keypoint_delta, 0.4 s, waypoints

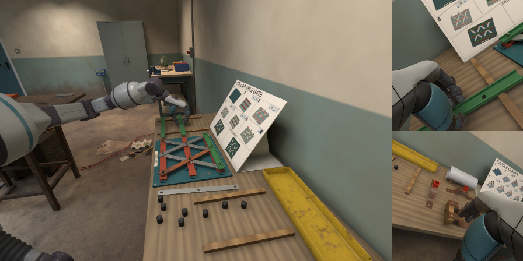R -190 252 57, 0 100 0, 99 0 -17, 119, tips 21 -14 152, 30 130 154, 6 130 155. L -100 404 966, 7 100 3, -98 7 -16, 19, tips 22 -38 153, 34 -77 154, 9 -77 154. Camera 424, -1 43 90, 100 2 0

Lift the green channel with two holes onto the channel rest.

R501500500499500500499501500 L501502500494501498503501500t500502500i500498500m500498500
